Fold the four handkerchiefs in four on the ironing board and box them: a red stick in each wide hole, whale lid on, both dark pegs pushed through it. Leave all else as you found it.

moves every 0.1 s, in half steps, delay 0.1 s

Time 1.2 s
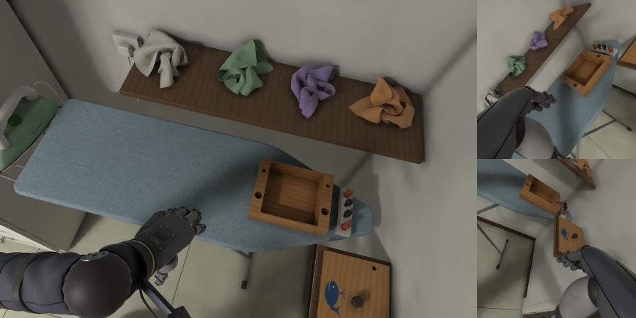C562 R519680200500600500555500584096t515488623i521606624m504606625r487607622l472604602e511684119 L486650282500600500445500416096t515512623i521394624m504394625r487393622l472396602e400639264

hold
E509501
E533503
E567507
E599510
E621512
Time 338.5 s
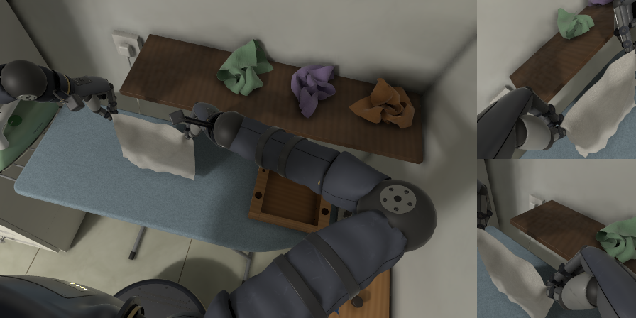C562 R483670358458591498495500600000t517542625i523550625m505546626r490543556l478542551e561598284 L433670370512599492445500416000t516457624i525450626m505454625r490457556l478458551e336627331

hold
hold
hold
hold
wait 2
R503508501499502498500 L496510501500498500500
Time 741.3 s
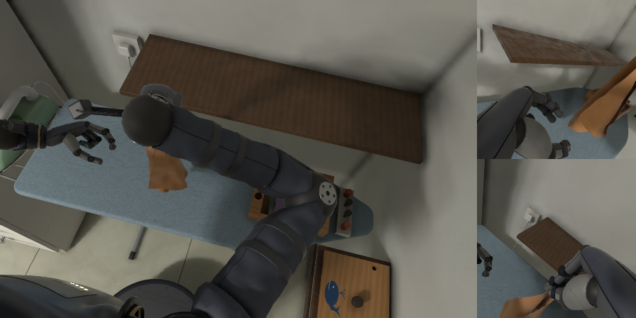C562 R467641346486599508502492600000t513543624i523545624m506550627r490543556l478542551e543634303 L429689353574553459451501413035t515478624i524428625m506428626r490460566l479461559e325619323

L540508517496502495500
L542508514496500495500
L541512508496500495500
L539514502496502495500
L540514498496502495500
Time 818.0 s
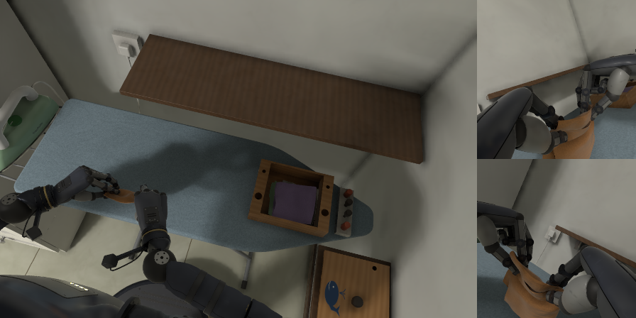C562 R450705328468576556493439579000t514535625i523549625m506550626r490543556l478541551e539684244 L432705333573567515450566444000t515464626i524452625m507449627r490457556l478458551e323672267

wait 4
Li494514493
Lt502477491i497506498m499508494r500501502l500501501
Lt501498497i500490501m500491498r500503506l501502505
Lt500513498i500478501m500481499r500503509
Lt500517499i499481499m499479499l500501504
Lt499517501i499481499m499483500
Lt500507501i499491500m500493500r500500502l500500502
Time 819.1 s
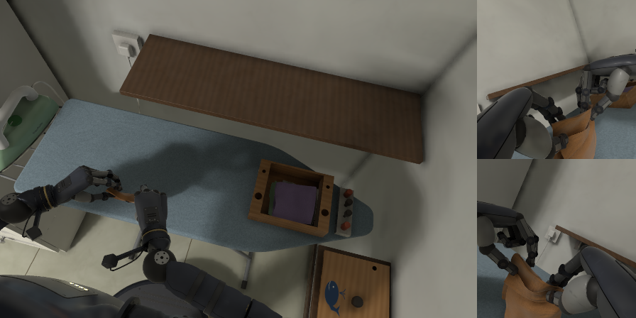C562 R451705328468576556493439579000t514535625i523549625m506550626r490543556l478541551e539684244 L432705333573567515450566444029t515476624i524433625m506430625r490460564l478460556e323672267

Li500496500m500499500
Ll500500502
hold
hold
Ll501501501
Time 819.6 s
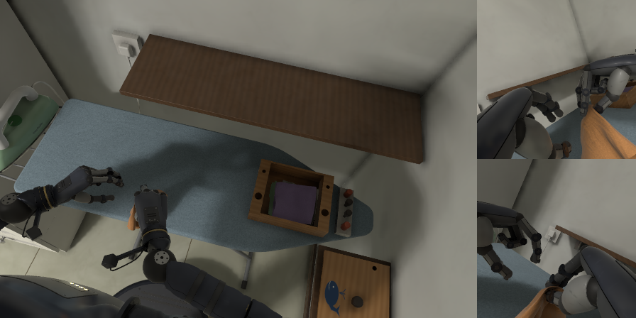C562 R451705328468576556493439579000t514535625i523549625m506550626r490543556l478541551e539684244 L432705333573567515450566444038t515480625i524427625m506427625r490460566l478460558e323672267

Ll501501501
L498500501
L496498500
L491498499
L489500500
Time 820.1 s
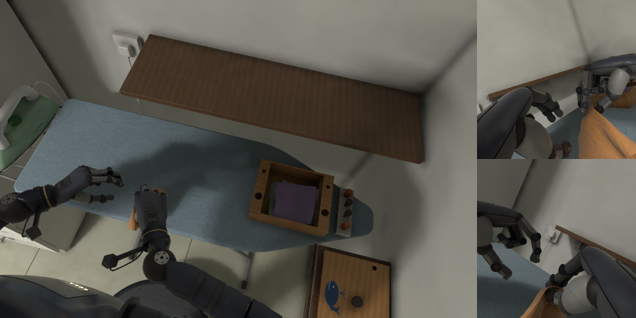C562 R451705328468576556493439579000t514535625i523549625m506550626r490543556l478541551e539684244 L432704333573567515450566444038t515480625i524427625m506427625r490460566l479461559e322672266

L485500499
L481498501
L478498499
L478500499
L480500499
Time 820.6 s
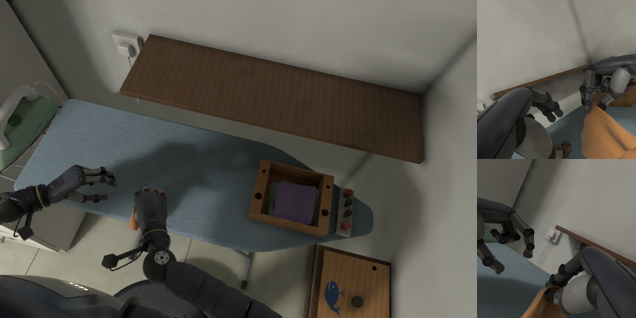C562 R450705328468576556493439579000t514535625i523549625m506550626r490543556l478541551e539684244 L427704333573567515450566444038t515480625i524427625m506427625r490460566l479461559e321670263

L483498500
L487498500
L494500500
hold
L498500501
